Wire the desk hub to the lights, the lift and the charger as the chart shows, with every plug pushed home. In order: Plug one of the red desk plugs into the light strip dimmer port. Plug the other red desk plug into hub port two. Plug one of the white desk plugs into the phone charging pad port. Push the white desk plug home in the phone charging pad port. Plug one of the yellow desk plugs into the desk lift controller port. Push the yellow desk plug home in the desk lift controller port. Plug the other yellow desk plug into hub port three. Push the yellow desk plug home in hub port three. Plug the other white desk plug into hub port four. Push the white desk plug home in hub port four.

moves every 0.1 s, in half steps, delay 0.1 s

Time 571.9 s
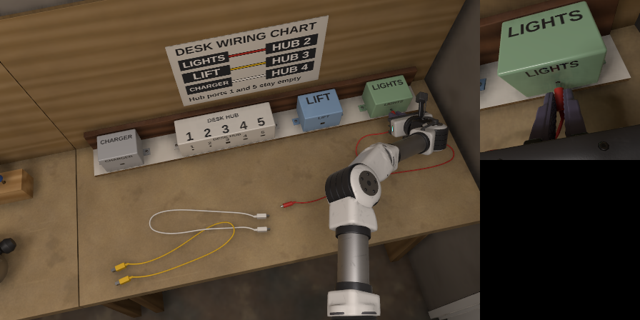C563 R600781432486568572598499519011e542701340

R496500514
hold
hold
hold
R496498514
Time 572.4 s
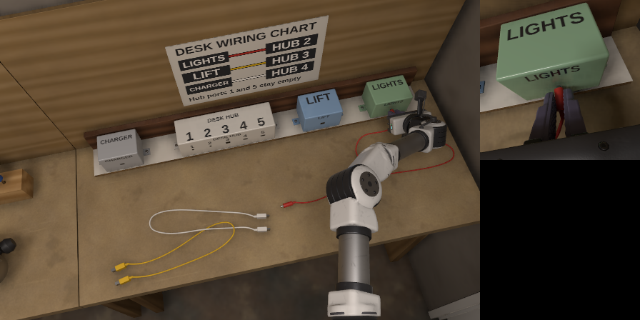C563 R599781434486569571598499519011e543702340

R496498518
R494498520
R497498517
hold
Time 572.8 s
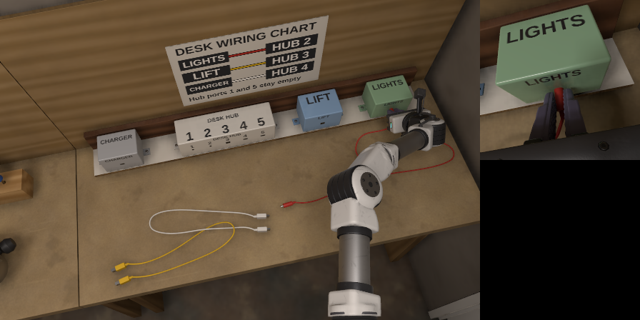C563 R599781435486569571598500520011e544703340

R496498514
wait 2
R497498508503500499520
R499498502
hold
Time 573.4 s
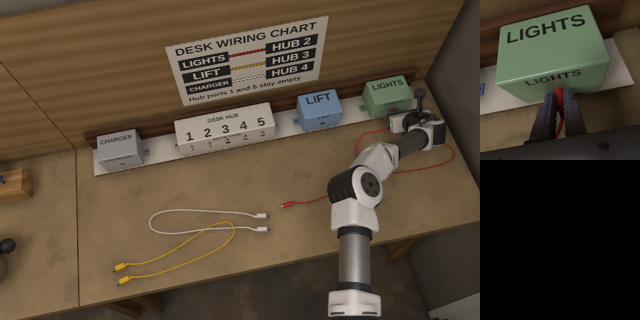C563 R599781435486569571598499520011e544703340

R500500500
hold
hold
hold
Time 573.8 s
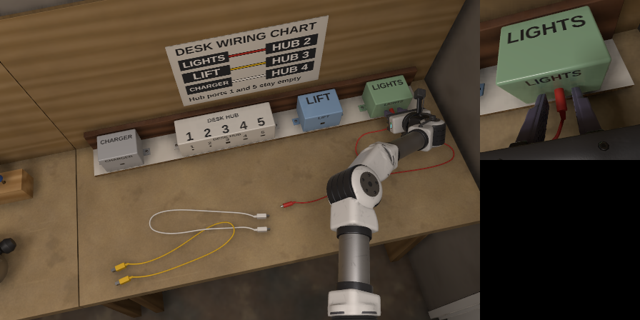C563 R599781435486568572598499520031e543703340

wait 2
R501486491
R503472480
R502466478500492500500
R499472476500480500500
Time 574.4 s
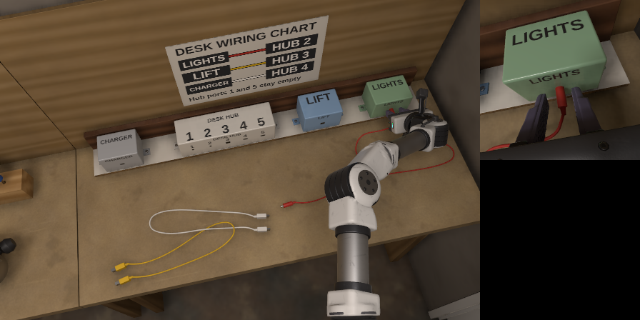C563 R600778432486568572598499520031e542700340

R486470465499470502500
R471466449500464500500
R454468438498460499500
R443476433498460499500
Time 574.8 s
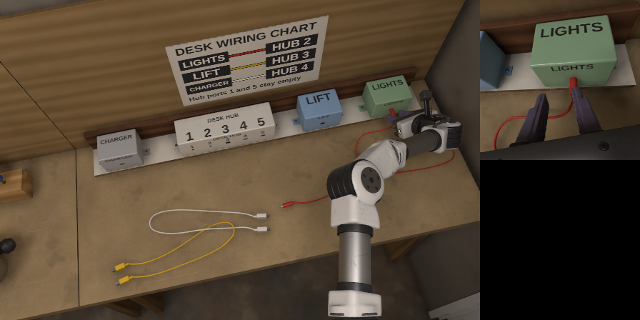C563 R596771425472568568592499540031e542696339

R434486433497460501500e476468497
R431490433499460502500
R427494436500458500500
R427500436500458500500
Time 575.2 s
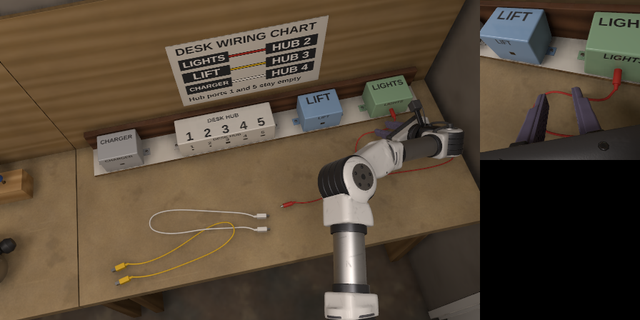C563 R583768411455568557578499563031e537689339

R423502438498458499500
R425504439497460501500
R423506438497458501500
R423510438498458499500
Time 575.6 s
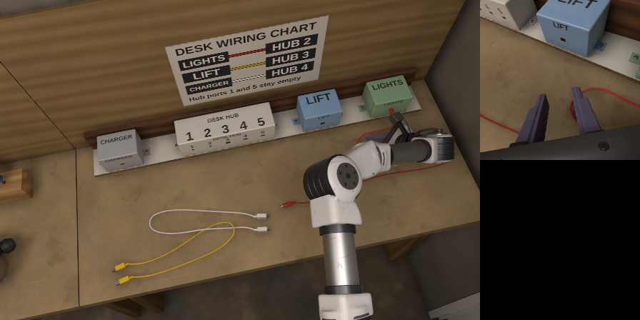C563 R568768399441569543558499581031e530687338

R422512440498458499500
R421514441500460500500
R423516442499460502500
R423516442497458501500
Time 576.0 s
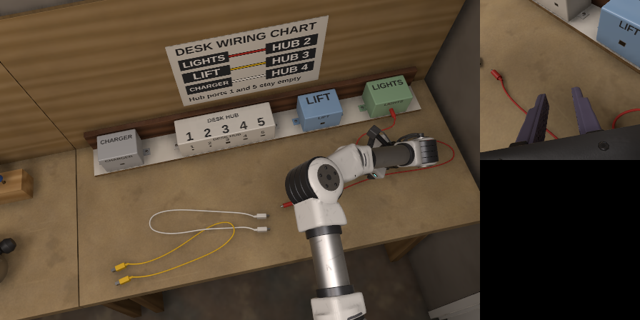C563 R553770388432569525533499594031e521687337

R423518442498458499500
R422520444500460500500
R423522445500460500500
R424524448498460499500
